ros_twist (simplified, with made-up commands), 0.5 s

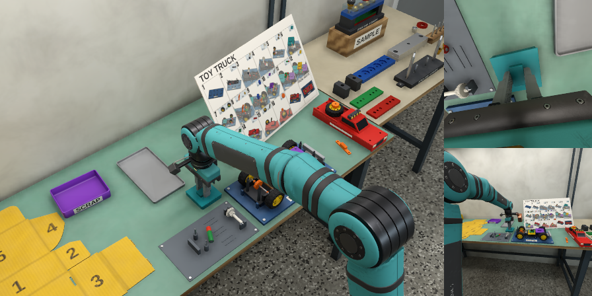R 757 125 30, 0 0 -100, 98 21 0, 23. Camera -89 504 1098, 64 -33 -70, -47 -88 -1

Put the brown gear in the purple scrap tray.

twist: {linear: {x: 0.001, y: -0.004, z: 0.017}, angular: {x: 0.00, y: 0.00, z: 0.00}}
gripper: {position: 0.036}
